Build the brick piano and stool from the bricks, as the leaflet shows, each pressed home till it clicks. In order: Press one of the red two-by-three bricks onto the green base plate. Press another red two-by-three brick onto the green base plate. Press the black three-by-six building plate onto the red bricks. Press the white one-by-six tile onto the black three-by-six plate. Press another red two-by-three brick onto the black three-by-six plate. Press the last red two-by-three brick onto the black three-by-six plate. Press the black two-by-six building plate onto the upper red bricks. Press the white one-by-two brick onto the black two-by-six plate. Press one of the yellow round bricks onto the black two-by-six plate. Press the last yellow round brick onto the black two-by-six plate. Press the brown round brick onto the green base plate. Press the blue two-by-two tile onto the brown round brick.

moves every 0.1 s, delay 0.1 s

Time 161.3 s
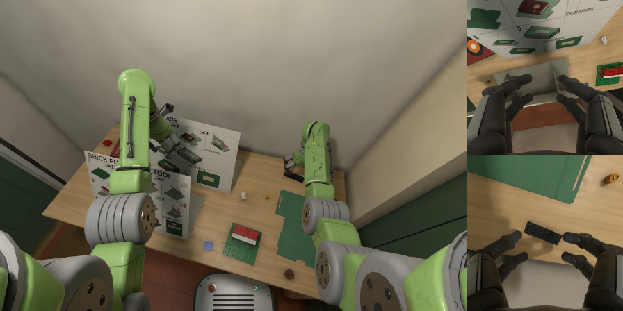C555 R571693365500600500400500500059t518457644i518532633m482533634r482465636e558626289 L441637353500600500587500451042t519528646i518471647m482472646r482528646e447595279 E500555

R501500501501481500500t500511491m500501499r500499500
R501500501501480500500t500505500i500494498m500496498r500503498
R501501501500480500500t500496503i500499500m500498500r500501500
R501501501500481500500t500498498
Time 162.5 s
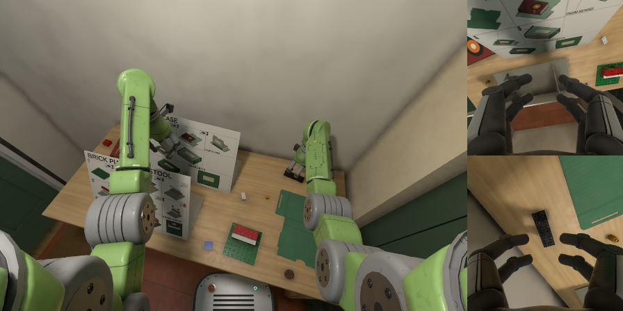C555 R572694367500600500433500425043t518470631i518529630m482529630r482472631e558624291 L441637353500600500587500451042t519528646i518471647m482472646r482528646e447595279 E500555

R501504501500485500500
R501507500500489499500
hold
R500502499501498500500
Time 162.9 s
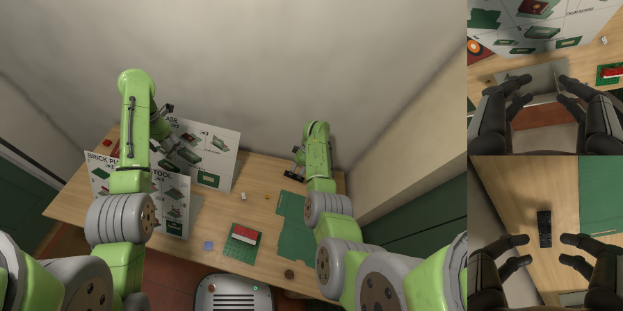C555 R573695368500600500452500412042t518471630i518529630m482529631r482471631e559623293 L441637353500600500587500451042t519528646i518471647m482472646r482528646e447595279 E500555

hold
hold
R499512500
R499524500
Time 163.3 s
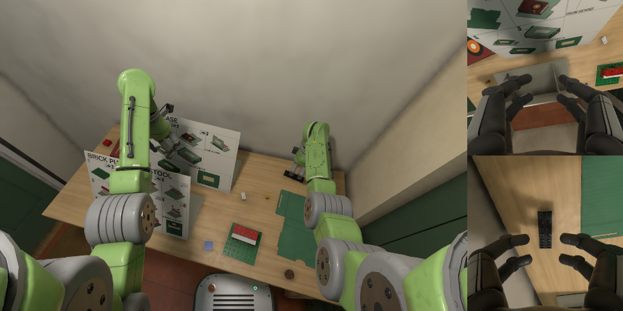C555 R573696368500600500454500411042t518471630i518529630m482529631r482471631e559624292 L441637353500600500587500451042t519528646i518471647m482472646r482528646e447595279 E500555

R499531499
R500529499
R500525499
R500519499
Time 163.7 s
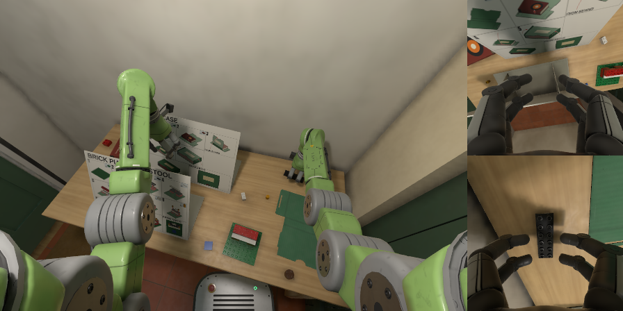C555 R572707368500600500454500411042t518471630i518529630m482529631r482471631e559624295 L441637353500600500587500451042t519528646i518471647m482472646r482528646e447595278 E500555

R499513499
R500509499
R500506499
R500504499
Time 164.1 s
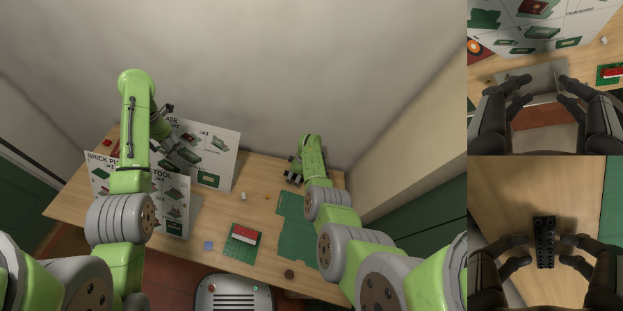C555 R572713368500600500454500411042t518471630i518529630m482529631r482471631e559623297 L441637353500600500587500451042t519528646i518471647m482472646r482528646e447595279 E500555

hold
hold
hold
R500502499t500506500i500495500m500495500r500505500
R501504499499500499500
